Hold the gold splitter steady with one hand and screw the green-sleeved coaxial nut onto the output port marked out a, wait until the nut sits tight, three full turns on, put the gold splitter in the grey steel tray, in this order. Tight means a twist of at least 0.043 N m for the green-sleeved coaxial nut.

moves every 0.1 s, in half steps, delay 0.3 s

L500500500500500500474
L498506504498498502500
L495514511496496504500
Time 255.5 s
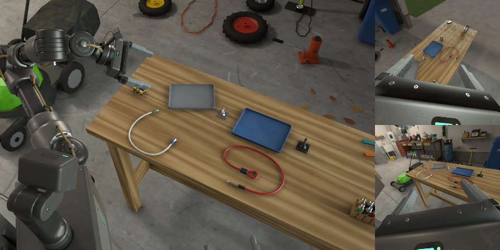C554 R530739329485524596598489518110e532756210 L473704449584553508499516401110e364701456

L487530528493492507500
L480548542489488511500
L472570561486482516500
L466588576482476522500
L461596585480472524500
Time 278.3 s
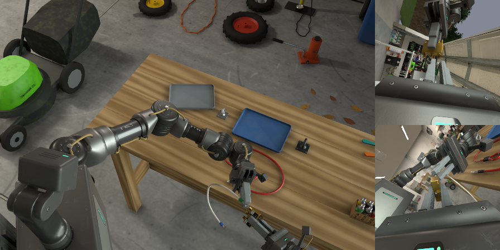C554 R551771360432500574557564552016e546750266 L548768368499479402523405520012e478758445

hold
hold
hold
hold
hold
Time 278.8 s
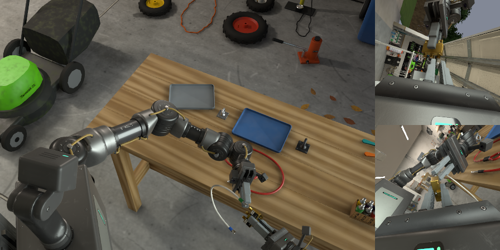C554 R551771360432500574557564552016e546750266 L548768368499479402523405520012e478758445

hold
hold
L502500500
L504500498500502500500
L506500495
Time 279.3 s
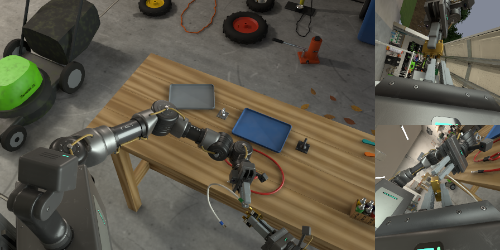C554 R551771360432500574557564552016e546750266 L548768368499479402523405520012e478758445

L507498493
L507500493500502500500
L505500493
L505500493
hold
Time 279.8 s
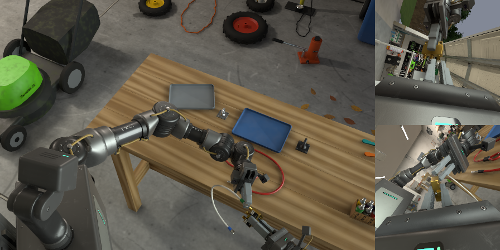C554 R551771360432500574557564552016e546750266 L549768367498479402523405520012e479758443

L504498496
L504500496
L504500496
hold
L502500498
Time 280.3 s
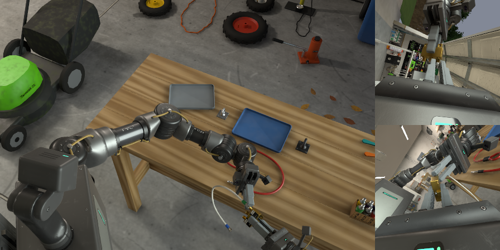C554 R551771360432500574557564552016e546750266 L550768366497479402523405520012e481758442

hold
hold
hold
L500498498509498489500
L500498498522500476500
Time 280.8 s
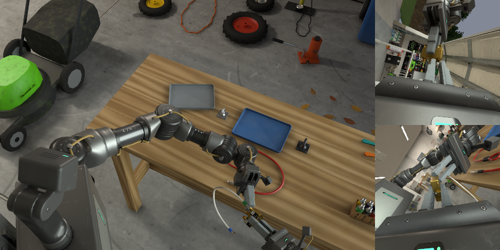C554 R551771359433500574557564552016e546750266 L550768365497478402523405520012e481758441

L500496498536500460500
L500498496547500447500
L499496494559500434500
L500496496568500423500e516300502
L500496496574500416500e499298492
